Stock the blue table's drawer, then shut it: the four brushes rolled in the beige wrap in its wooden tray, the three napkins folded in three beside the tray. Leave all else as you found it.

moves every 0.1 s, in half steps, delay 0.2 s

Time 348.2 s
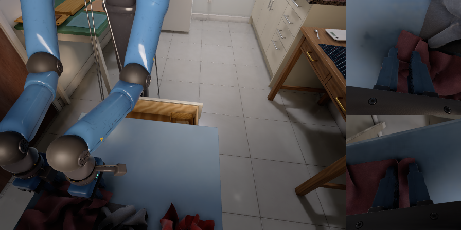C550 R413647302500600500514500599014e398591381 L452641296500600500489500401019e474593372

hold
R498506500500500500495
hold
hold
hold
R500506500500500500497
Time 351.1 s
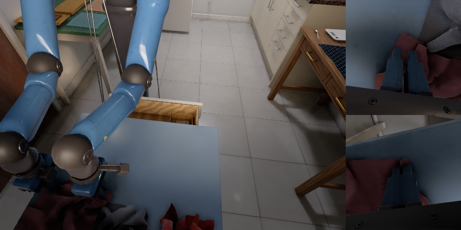C550 R413647302500600500514500599002e398591381 L454642296500600497489497401008e476596374

L502518500
L500520498
L500518500
L500510500
L500504500
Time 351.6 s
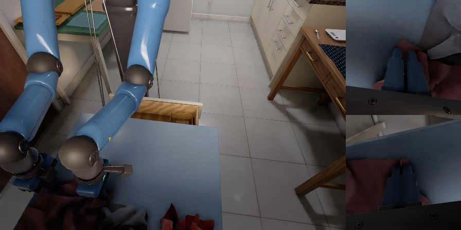C550 R413647302500600500514500599002e398591381 L455646296499600495489495401008e476597375

hold
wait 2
L500504498
L500506498
L500506500
L500506500
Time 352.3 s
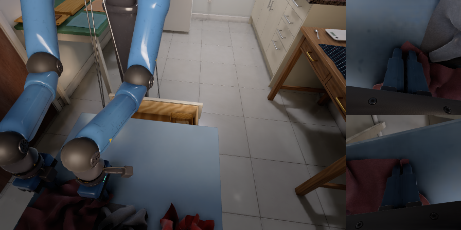C550 R413647302500600500514500599002e398591381 L455647296499600495489495401008e476597375

hold
R501506506 L501506506
R502508516 L504506520
R502508522 L505508530
R501506526 L506508534
R501506528 L508508533
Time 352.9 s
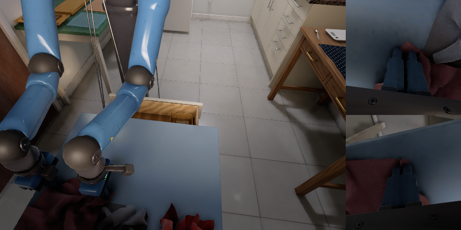C550 R413647304500600499514501599002e398594383 L455647299499600495489495401008e477600378

R503506526 L508508531
R504506520 L507508525502500500506
R502506514 L506510515
R501506510 L507508509502500498513
R501508508 L507508507
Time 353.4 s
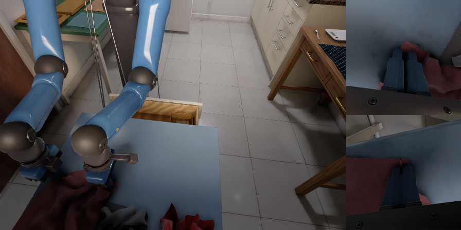C550 R414647310500600500514500599002e398598388 L457647306499600495490495401008e478604384

R501508508 L507508507500500500515
R501508510 L507508507
R501506510 L507508507502500500506
R501506508 L507508505
R501506508 L507508505500500498506
